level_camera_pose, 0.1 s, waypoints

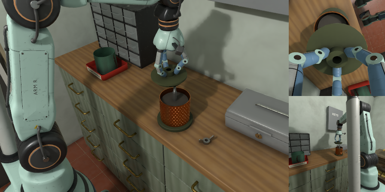R 47 423 676, -1 100 1, -97 -2 26, 32, tips 0 -24 146, 20 12 147, -21 13 147. Base. Camera 638, -5 62 79, 100 8 0
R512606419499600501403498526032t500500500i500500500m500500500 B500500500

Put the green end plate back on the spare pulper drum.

R516607415500600500403500526017t500524488i468482478m532481478
